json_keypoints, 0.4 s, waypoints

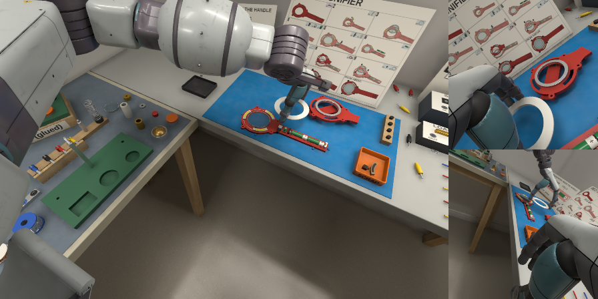R 541 -378 69, 1 20 -98, 39 90 18, 38, tips 21 29 153, 30 87 155, 6 87 154. L 752 74 56, 3 0 -100, -99 14 -3, 102, tips 21 2 153, 30 -122 154, 6 -121 154. Base. Camera 208 34 500, 53 27 -80, 46 -89 0
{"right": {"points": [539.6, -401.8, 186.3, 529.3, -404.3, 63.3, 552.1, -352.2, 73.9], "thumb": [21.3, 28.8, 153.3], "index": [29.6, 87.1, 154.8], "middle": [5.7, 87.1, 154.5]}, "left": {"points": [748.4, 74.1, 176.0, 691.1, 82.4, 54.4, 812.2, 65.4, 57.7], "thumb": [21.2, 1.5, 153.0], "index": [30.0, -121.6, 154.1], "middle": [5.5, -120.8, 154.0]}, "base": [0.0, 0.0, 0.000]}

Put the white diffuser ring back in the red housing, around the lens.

{"right": {"points": [539.4, -401.6, 186.2, 528.9, -404.3, 63.2, 551.7, -352.2, 73.8], "thumb": [21.7, 29.4, 153.6], "index": [29.6, 87.6, 154.8], "middle": [5.7, 87.3, 154.5]}, "left": {"points": [702.6, 140.0, 172.2, 651.4, 146.7, 51.2, 758.2, 131.8, 53.2], "thumb": [21.3, -9.9, 154.0], "index": [29.7, -113.8, 155.3], "middle": [5.5, -117.7, 154.2]}}
